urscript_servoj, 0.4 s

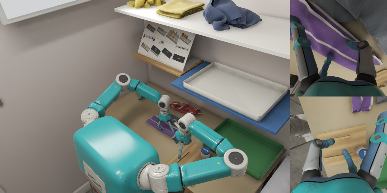R joints 88 62 -61 129 -82 79 -37, 368 -127 140, 9 25 -96, 58 -80 -16, 30, tips 0 -22 123, 96 0 108, 0 22 124, -96 0 109. L joints 105 40 -103 91 -74 65 56, 493 117 20, -1 0 -100, 99 -17 -1, 46, tips 0 30 123, 95 0 110, 0 -30 123, -96 0 108. Torso joints 304. Base. Camera -340 -722 1153, 51 62 -59, 73 -68 -8
servoj([1.5395, 1.0776, -1.0719, 2.2587, -1.4374, 1.3852, -0.6450]) # right
rq_move(194) # right
set_thumb([0.000, -0.022, 0.123]) # right
set_index([0.096, 0.000, 0.108]) # right
set_middle([0.000, 0.022, 0.124]) # right
set_ring([-0.096, 0.000, 0.109]) # right
servoj([1.8254, 0.7034, -1.7908, 1.5912, -1.2972, 1.1422, 0.9781]) # left
rq_move(162) # left
set_thumb([0.000, 0.030, 0.123]) # left
set_index([0.095, 0.000, 0.110]) # left
set_middle([0.000, -0.030, 0.123]) # left
set_ring([-0.096, 0.000, 0.108]) # left
set_torso([0.304])
set_base([0.000, 0.000, 0.0000])

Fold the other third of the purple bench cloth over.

servoj([1.5330, 1.0816, -1.0693, 2.2587, -1.4371, 1.3776, -0.6496]) # right
servoj([1.8116, 0.6954, -1.7968, 1.5849, -1.3092, 1.1300, 0.9788]) # left
rq_move(161) # left
set_index([0.097, 0.000, 0.108]) # left
